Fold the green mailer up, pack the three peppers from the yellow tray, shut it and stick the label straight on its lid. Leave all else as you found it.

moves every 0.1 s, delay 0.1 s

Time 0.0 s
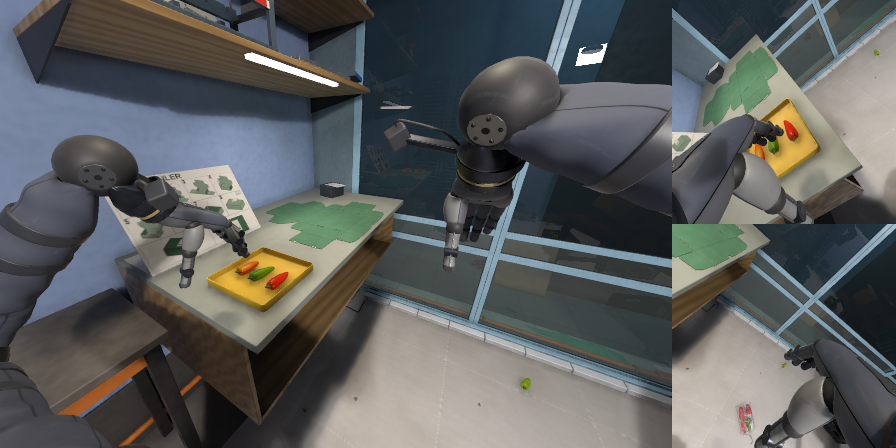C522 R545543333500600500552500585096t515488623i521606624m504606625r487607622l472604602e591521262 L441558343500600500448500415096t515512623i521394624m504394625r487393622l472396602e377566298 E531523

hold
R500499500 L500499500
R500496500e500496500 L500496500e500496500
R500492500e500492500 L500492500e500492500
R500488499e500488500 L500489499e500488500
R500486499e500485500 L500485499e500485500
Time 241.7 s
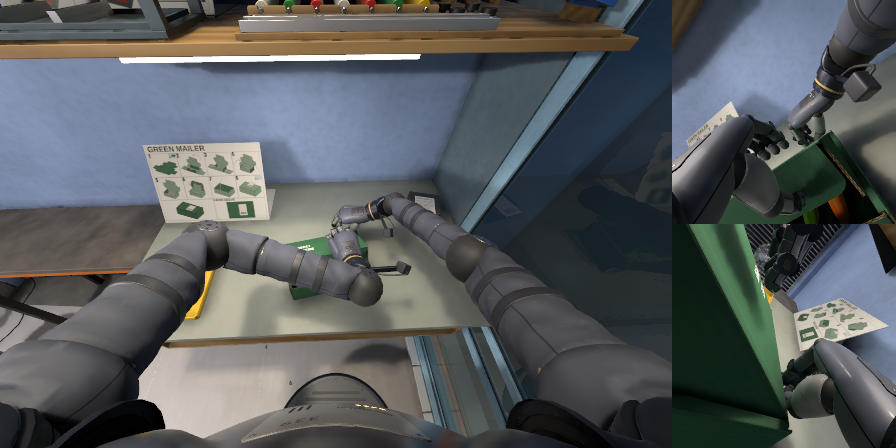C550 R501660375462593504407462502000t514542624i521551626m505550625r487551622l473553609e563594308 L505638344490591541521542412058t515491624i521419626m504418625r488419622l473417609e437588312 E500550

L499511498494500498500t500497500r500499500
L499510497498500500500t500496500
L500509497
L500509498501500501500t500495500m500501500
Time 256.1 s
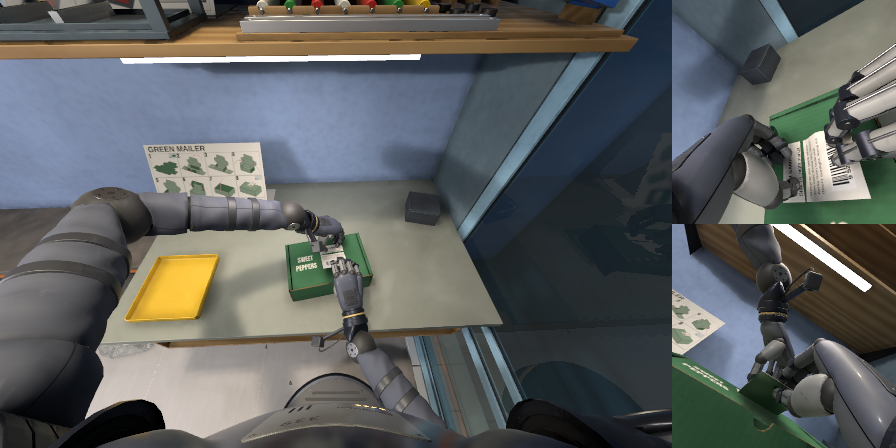C550 R497647335481537591492407536000t515543624i522554625m504554625r488549620l473552609e557633222 L494651355500600500415500448025t515474624i521434625m504435625r488433622l473431609e408568313 E500550

hold
Lt500498500i500500501m500498501
Rt501514495i499492497m501494497 Lt500497500
Rt500505498i499497499m500498499
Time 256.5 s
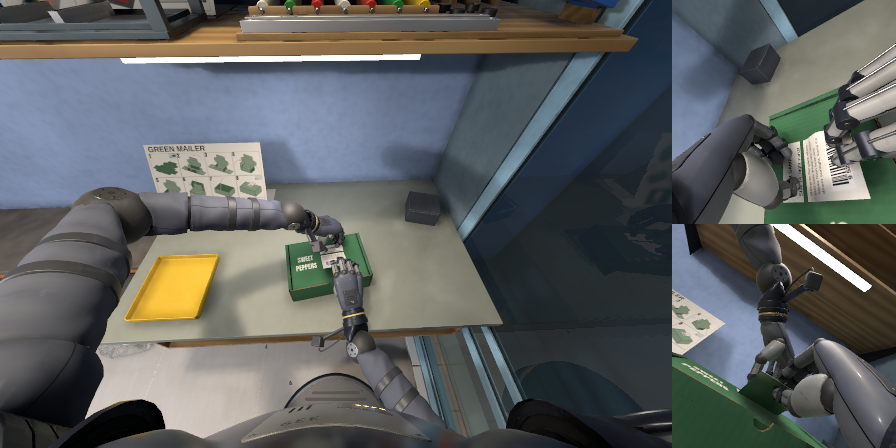C550 R497647335481537591492407536000t515543624i522554625m504554625r488549620l473552609e557633222 L494651355500600500415500448025t515474624i521434625m504435625r488433622l473431609e408568313 E500550

Rt500499500i500501500m500501500r500501500l500501500 Lm500498501
Rt500498500i500502500m500502500r500503500l500503500 Lt501496500i500499500
Rt500497500i501503500m500503500r500504500l500504500 Lm500498501
Rt500496500i500505500m500505500r500505500l500505500 Li500499500
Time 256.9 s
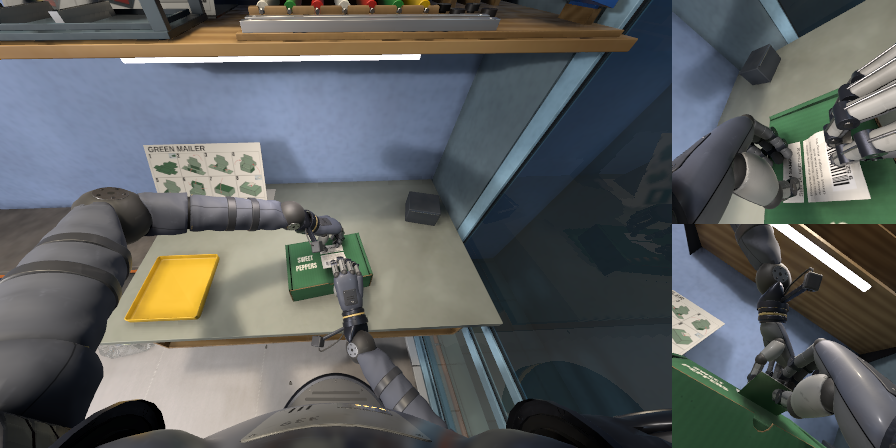C550 R497647335481537591492407536000t515541624i522555625m504555625r488551620l473554609e557633222 L494651356501600500415501448025t515474625i521434626m504434625r488433622l473431609e408568313 E500550

Rt500489499i500507500m500507500r500509501l500509500 Lt501496499m500498500
Rt500488499r500510501l500507500
Rt499490499i499503500l500507500
Rt499494500 Lm500498501
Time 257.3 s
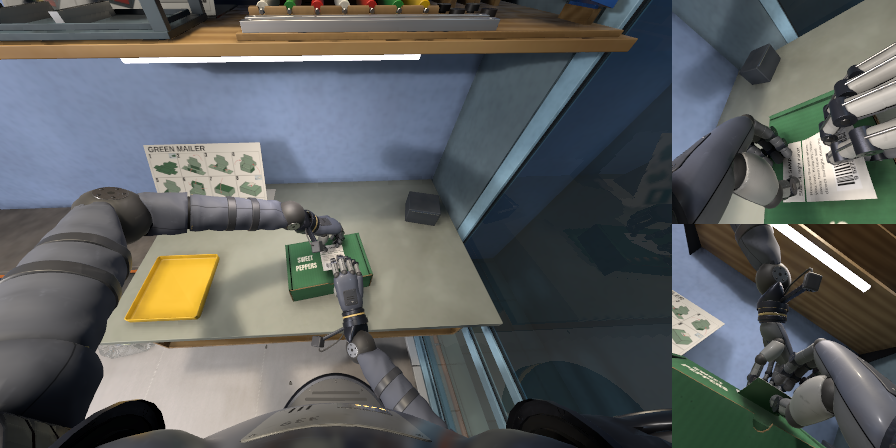C550 R497647335481537591492407536018t516529624i522562625m504562625r488561621l473563609e557633222 L494651356500600500415500448025t515474624i521434625m504433625r488433622l473431609e408568313 E500550

Lt501495499
R501500499t499499500i500501500 Li500499500m500499501
R501501498t499501500
R502501497t499503500 Lt501496500
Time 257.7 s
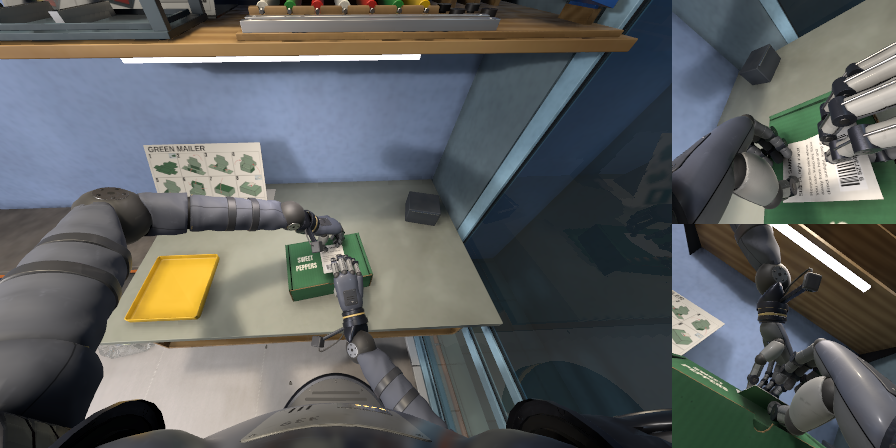C550 R498647335481537591492407536023t515525624i521563625m504563625r488563621l473566609e557633222 L494651355501600500415501448024t515473624i521434625m504433625r488433622l473431609e408568313 E500550

R502500496t499504500
R502500495t499505500
R501500495
R501500495t499505499
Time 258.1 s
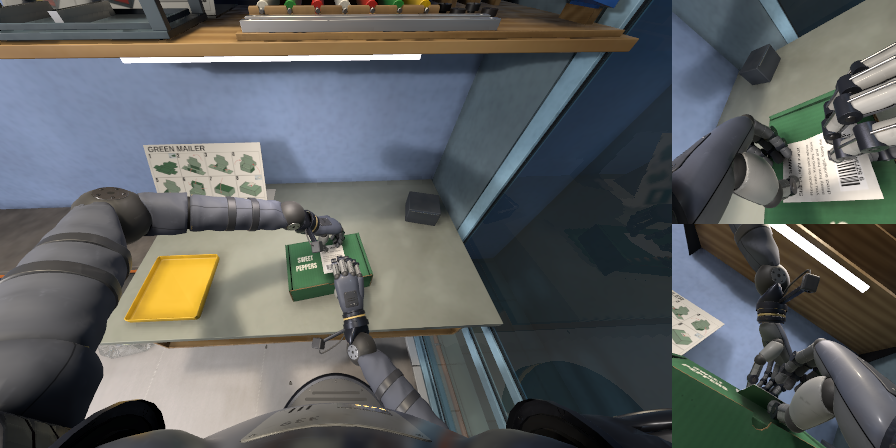C550 R498647334481537591492407536022t515527625i521563625m504563625r488563621l473566609e558633221 L494651355500600500415500448024t515472624i521434625m504433625r488433622l473431609e408568312 E500550

R501500494t499505499 Lm499499501
R502500494t499505499
R501499493
R501500494t500501500
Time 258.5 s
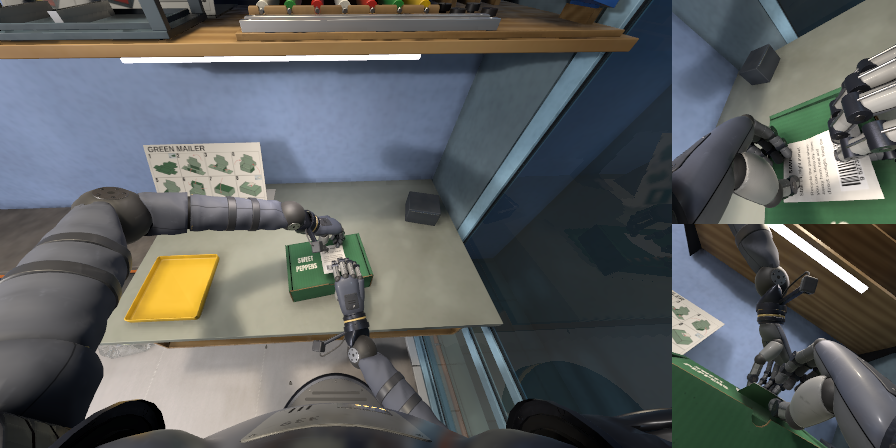C550 R498647332481537591492407536017t514532624i521563625m504563625r488563621l473566609e558632219 L494651355500600500415500448024t516472625i521433625m504433625r488433622l473431609e408568313 E500550

R501501496t501499500
R502501496t501498500 Lt500497499m500499501
R502501495
R501501496 Li500500501
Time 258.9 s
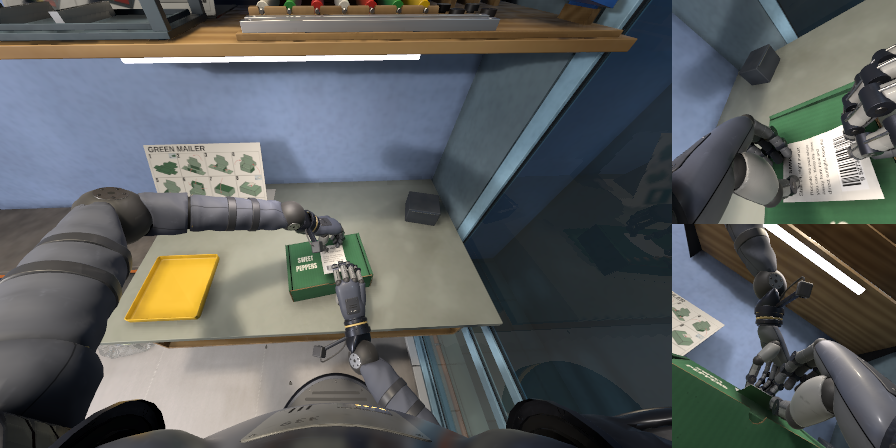C550 R499647330481537591492407536017t515531624i521563625m504563625r488563621l473566609e559632218 L494651355500600500415500448024t515472624i521433625m504433625r488433622l473431609e408568313 E500550

Lt500498500
Lm501499502
hold
Lt500501500
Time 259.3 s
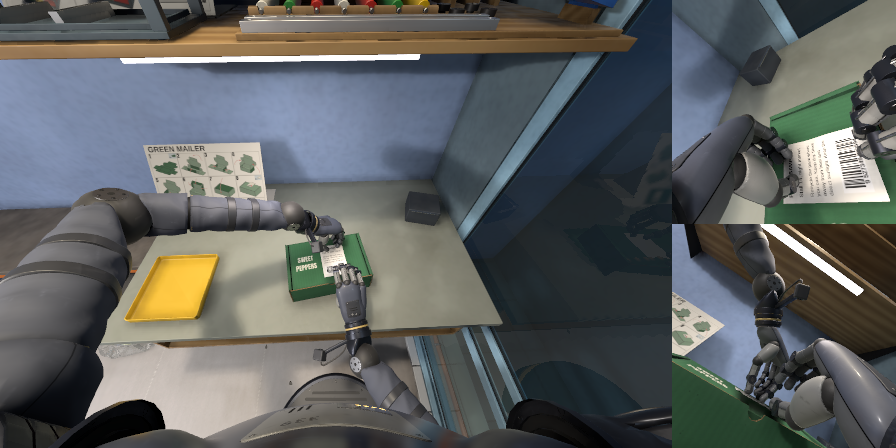C550 R499647328481537591492407536018t515530624i521563625m504563625r488563621l473566609e559632217 L494651356501600501415501448020t516470624i521435626m504435625r488433622l473431609e408568313 E500550

Lt499501500m500497501
R500501503 Li500498500
Lt499501500i500497500
Lt499502500
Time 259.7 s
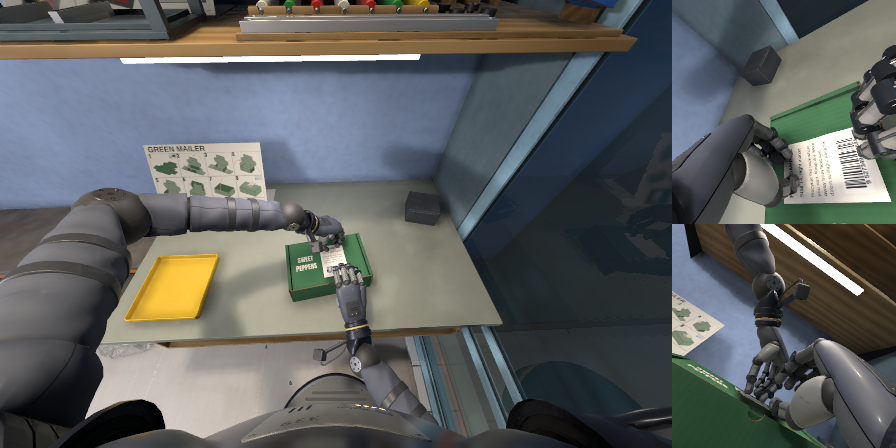C550 R499647329481537591492407536018t515530624i521563625m504563625r488563621l473566609e559632217 L494651356501600501415502448021t516471624i521435625m504435625r488433622l473431609e408568313 E500550

hold
Lt498503501m500497502
Lt498503501i500497501
R502500498 Lt498504501m500496502
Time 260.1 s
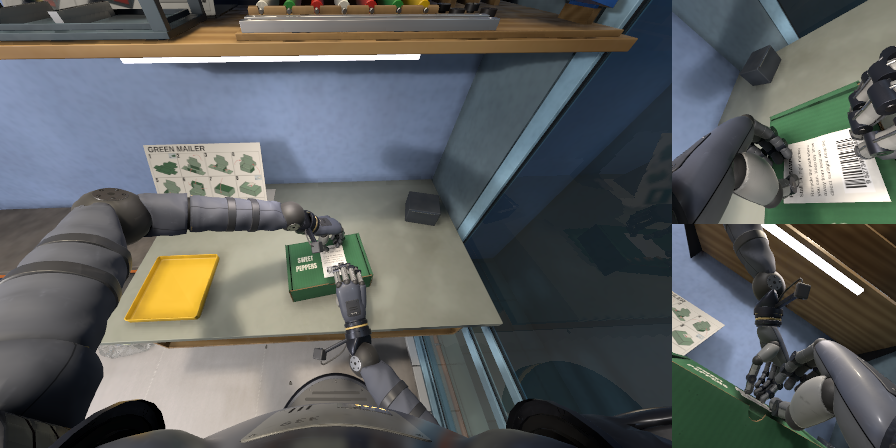C550 R499647329481537591492407536018t515530624i521563625m504563625r488563621l473566609e559632217 L494651356501600501415501448021t516471624i521434625m504434625r488433622l473431609e408568313 E500550

R504499492
R508497487 Lt498505501
R514495484
R523492487 Lt498506501
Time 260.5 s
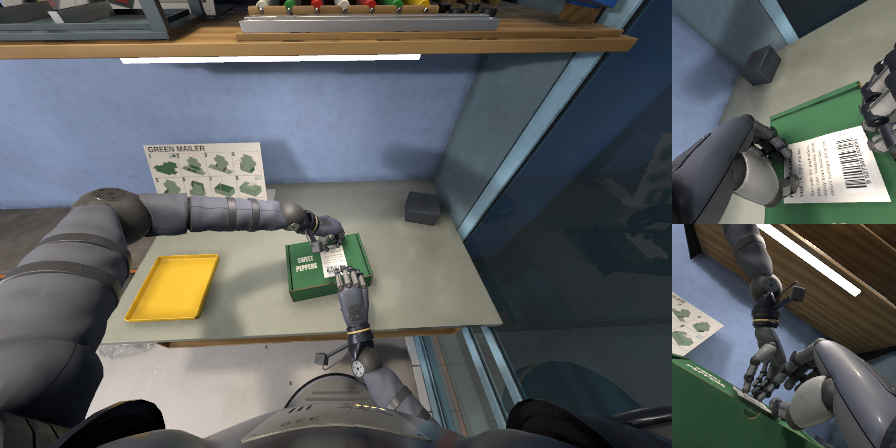C550 R501646325481537591492407536018t515530624i521563625m504563625r488563621l473566609e561631214 L494651355501600501415501448021t516471624i521434625m504434625r488433622l473431609e408568313 E500550

R534488494e529491489
R541485504e533491495 Lt498506501m500495502
R544484514 Lt498506501
R544483522 Li500497500
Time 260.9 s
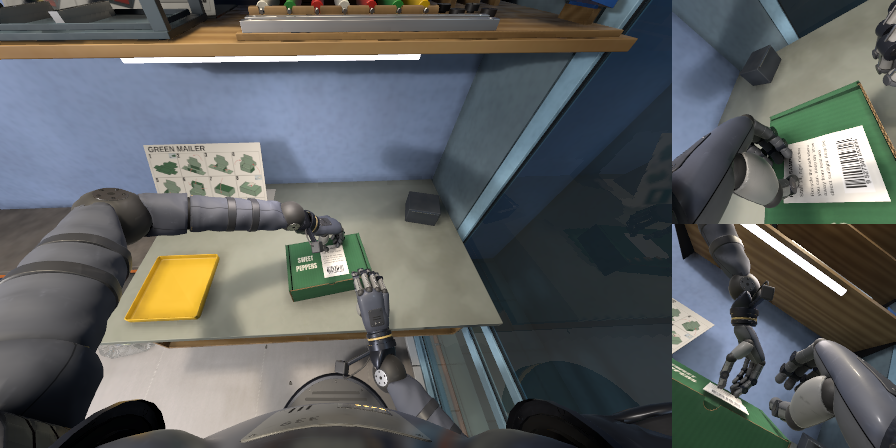C550 R516640323481537591492407536018t515530624i521563625m504563625r488563621l473566609e576626209 L494651356501600501415501448022t515471624i521434625m504434625r488433622l473431609e408568313 E500550

R541484528 Lt498507501
R530488524 Lm499495502
R515495513
Lt498507501
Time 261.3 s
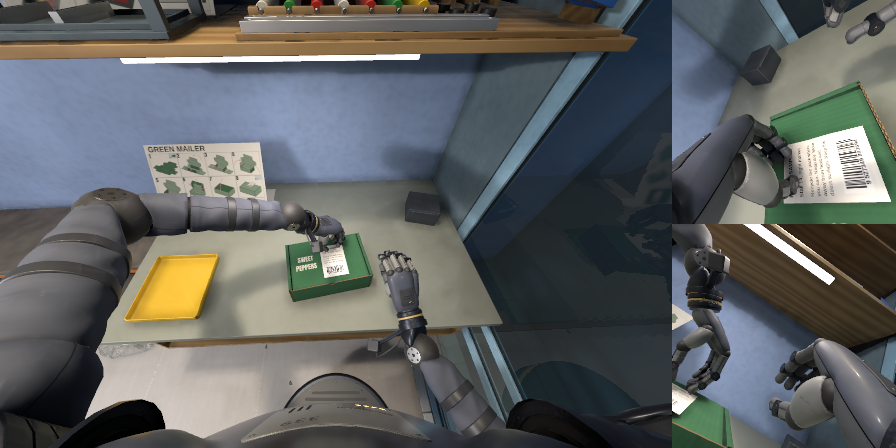C550 R531634332481537591492407536018t515530624i521563625m504563625r488563621l473566609e583625213 L494651355501600500415501448023t515472624i521432625m504435625r488433622l473431609e408568313 E500550

hold
Lm500494502
Li500500501
L497508500
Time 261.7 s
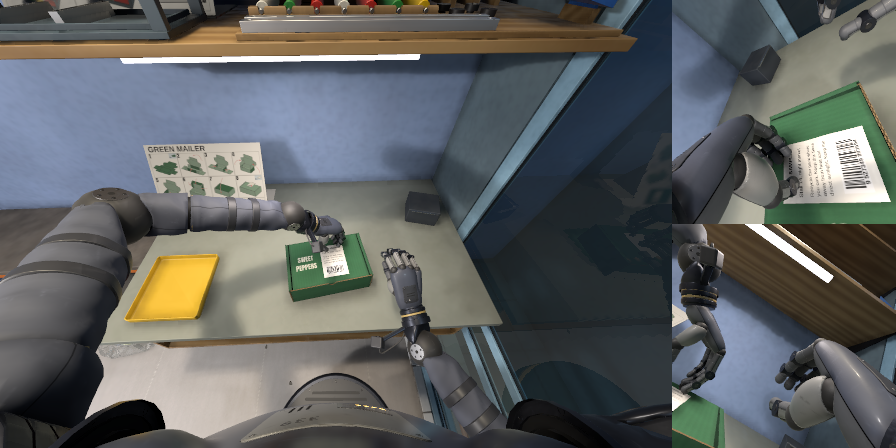C550 R532634332481537591492407536018t515530624i521563625m504563625r488563621l473566609e583625213 L494651355501600501415501448025t514473624i521432625m504434625r488433622l473431609e408568313 E500550

L497502500
L497497497i500501500m500496501
L500496487t501500500
L504497476t501496499m500501499
L505504477t501495499m500504499
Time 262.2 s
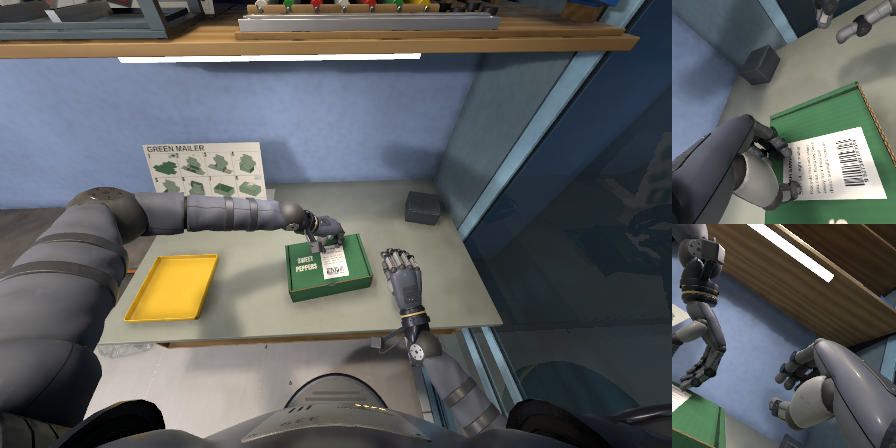C550 R531635332481537591492407537018t515530624i521563625m504563625r488563621l473566609e583625212 L494650353500600500415500448032t514478625i521433626m504429627r488433622l473431609e407567311 E500550

L503509488m500504499
L501508496
Lm500501500
Lm500501500
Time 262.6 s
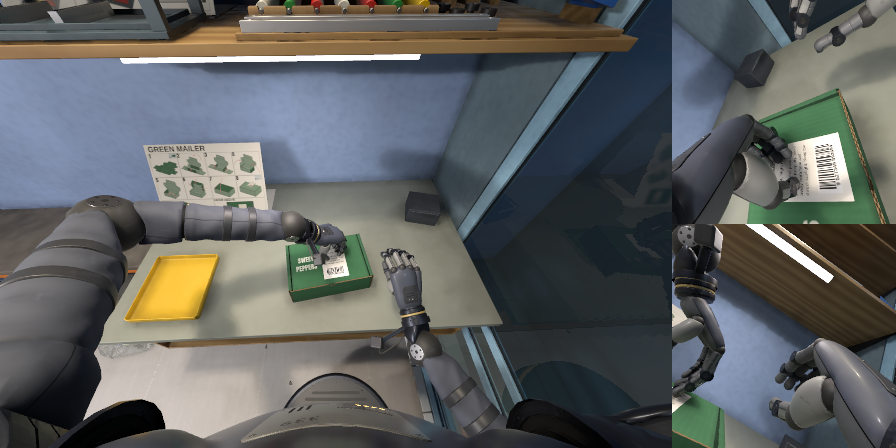C550 R531634332481537591492407536018t515530624i521563625m504563625r488563621l473566609e583625212 L495651347501600501415501448025t515474624i521434625m504433625r488433622l473431609e405570310 E500550

L499504498t501499500
L499500498
L500496495i501499500e499494501
L503494483
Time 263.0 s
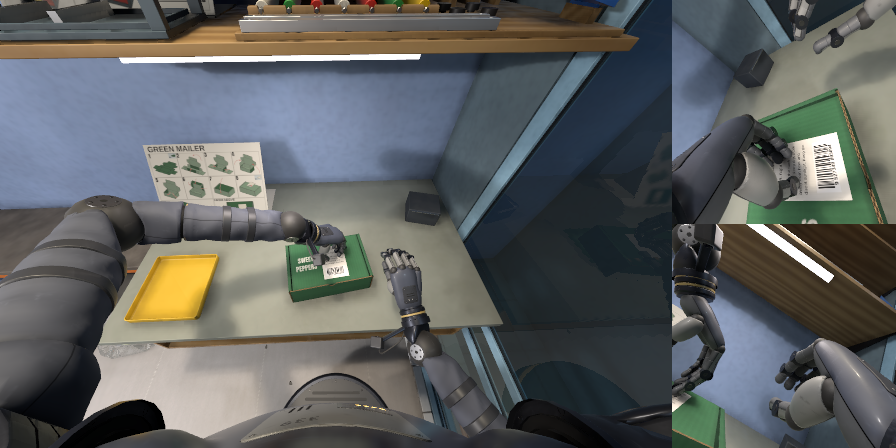C550 R531635332481537591492407536018t515530624i521563625m504563625r488563621l473566609e583625212 L495651346500600500415500448024t515473624i521434626m504434625r488433622l473431609e405570310 E500550

L506496472
L505504476
L502510487i499500500
L501509495
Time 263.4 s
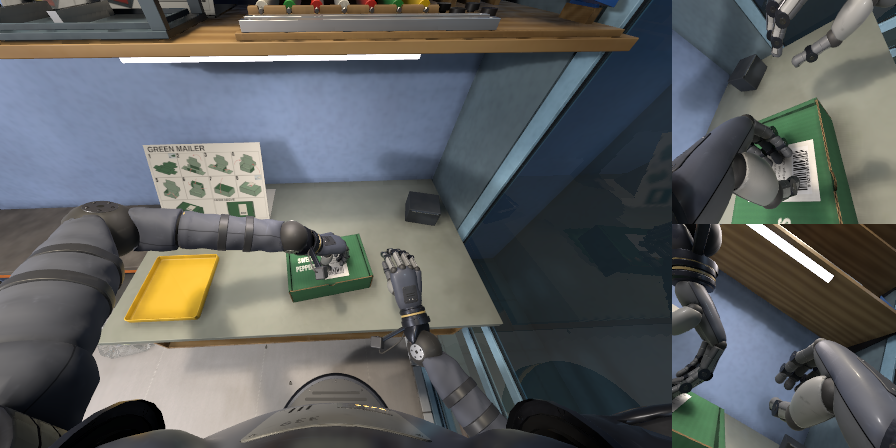C550 R531634332481537591492407536018t515530624i521563625m504563625r488563621l473566609e583625212 L497652337500600500415500448024t515473624i521434625m504434625r488433622l473431609e403573309 E500550

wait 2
Lm500499500
Li501499500
Lm501499500
Lm500499501
Lt500500501m500499501
L499501500
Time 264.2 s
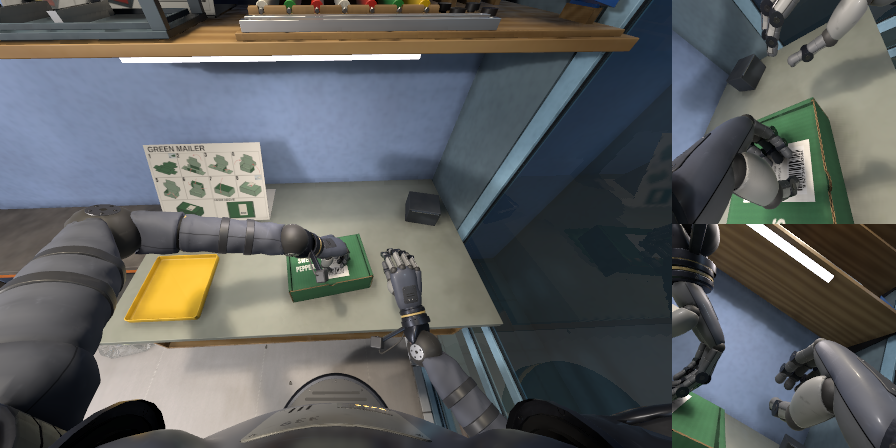C550 R531634332481537591492407536018t515530624i521563625m504563625r488563621l473566609e583625212 L497652337500600500415500448024t515473624i521434625m504434625r488433622l473431609e403573309 E500550

L497486499t500502500i500498500m500497500r500498500l500499500
L492470499t500506500i500495500m500494500r500495500l500495500
L479468500501499499500t500507500i500493500m500493500r500493500l500493500e478474493
L466477499t500506500e470479485
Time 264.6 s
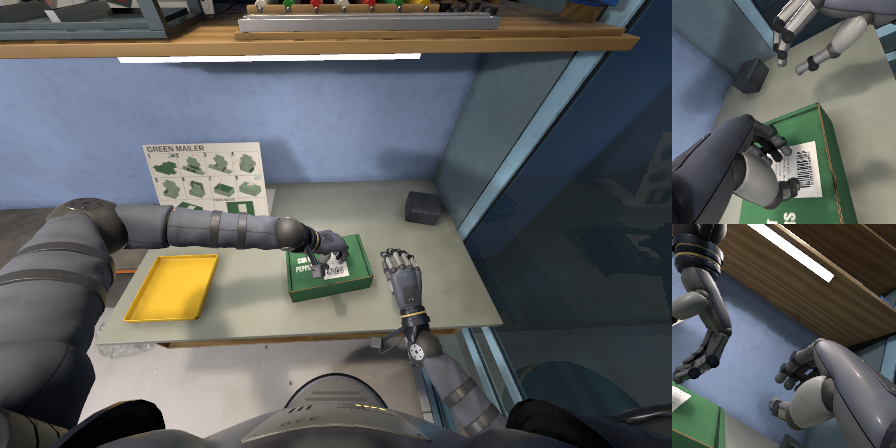C550 R531635332481537591492407536018t515530624i521563625m504563625r488563621l473566609e583625212 L493642336501600501415501447034t515477625i521429625m504428625r488428622l473426609e398567307 E500550

L458484499501499499500r500497500e465483478
L457488500501499498500e465483475
L456490500500499498500
L457490500500499499500
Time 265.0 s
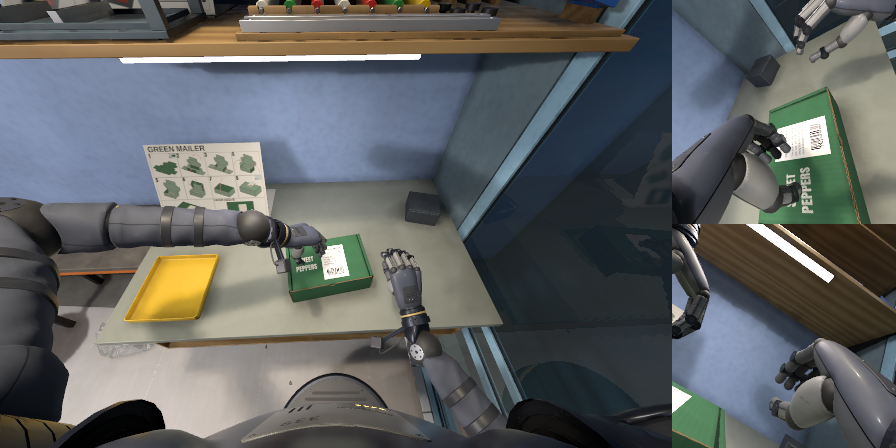C550 R532635332481537591492407536018t515530624i521563625m504563625r488563621l473566609e583625212 L477637336503600502416503446039t515480625i521426625m504426625r487425622l473424609e387561300 E500550

L457489500501499499500
L460490499501499499500
L474495500500499499500
hold
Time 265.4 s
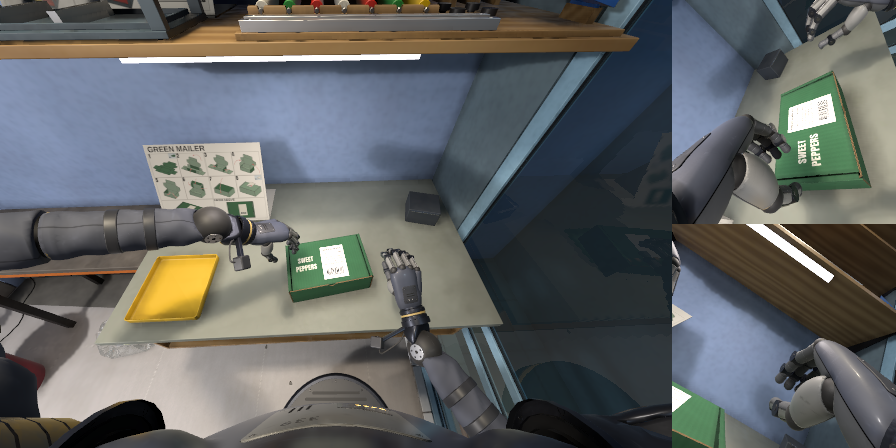C550 R532634332481537591492407536018t515530624i521563625m504563625r488563621l473566609e583625213 L459633337505600503417506445040t515481625i521426625m504426625r487425622l473424609e373555285 E500550

L500500501
hold
hold
hold
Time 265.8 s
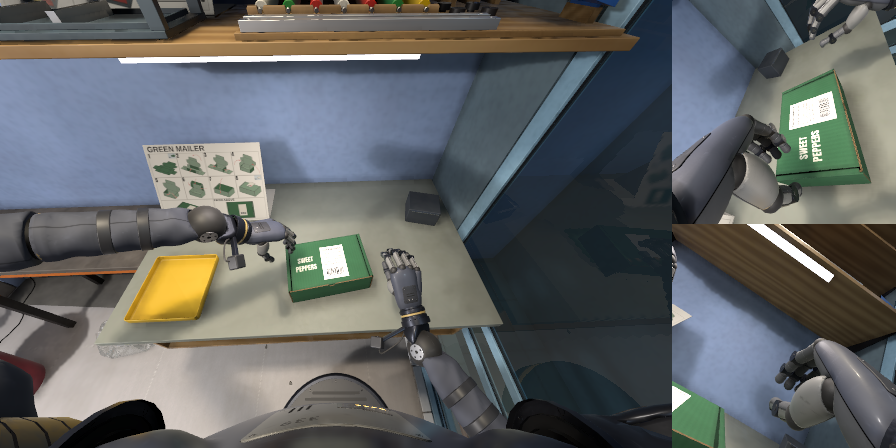C550 R531635332481537591492407536018t515530624i521563625m504563625r488563621l473566609e583625212 L459633336505600503417505445040t515481625i521426625m504426625r487425622l473424609e373555285 E500550

hold
hold
hold
hold
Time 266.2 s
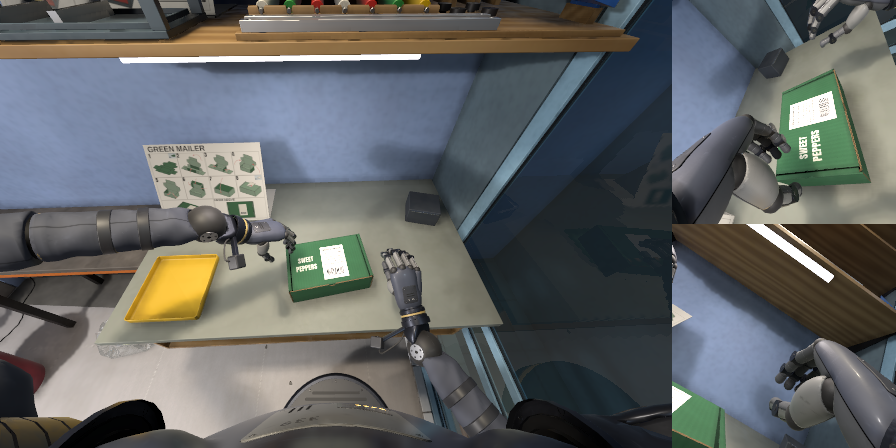C550 R531635332481537591492407536018t515530624i521563625m504563625r488563621l473566609e583625212 L459633336505600503417505445040t515481625i521426625m504426625r487425622l473424609e373555285 E500550

hold
hold
hold
hold
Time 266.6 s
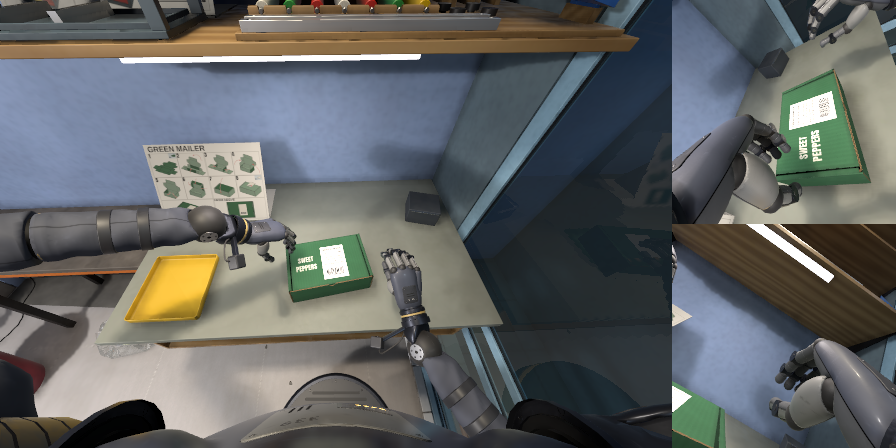C550 R531635332481537591492407536018t515530624i521563625m504563625r488563621l473566609e583625212 L459633337505600503417505445040t515481625i521426625m504426625r487425622l473424609e373555285 E500550

hold
hold
hold
hold
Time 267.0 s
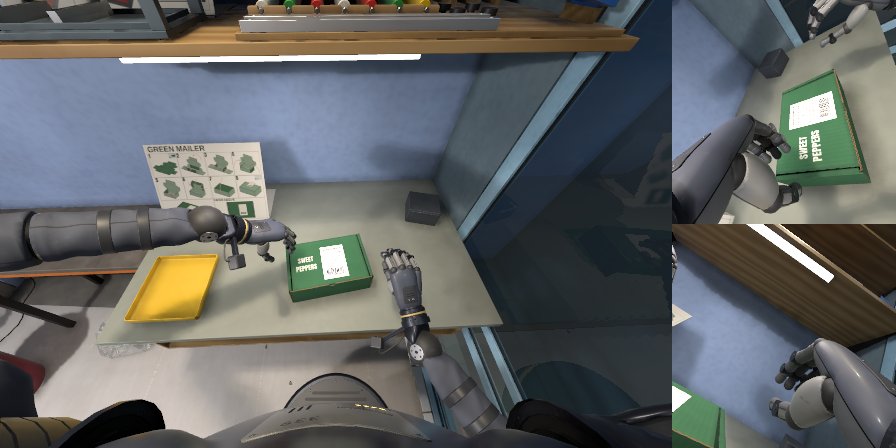C550 R531635332481537591492407536018t515530624i521563625m504563625r488563621l473566609e583625212 L459633336505600503417505445040t515481625i521426625m504426625r487425622l473424609e373555285 E500550

done
